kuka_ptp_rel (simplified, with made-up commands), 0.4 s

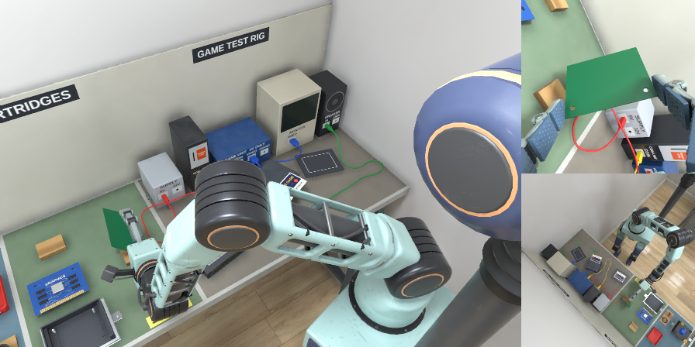R joints -56 51 -10 114 -109 53 85, 567 258 129, 89 -21 -40, 35 -24 91, 111. Torso joints 437. Base. Camera -37 451 965, 46 -50 -73, -71 -70 3

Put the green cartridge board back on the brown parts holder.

PTP_REL {A1 -2.90, A2 1.51, A3 -3.59, A4 -0.76, A5 0.70, A6 -0.82, A7 -27.83}
GRIP(106.5)
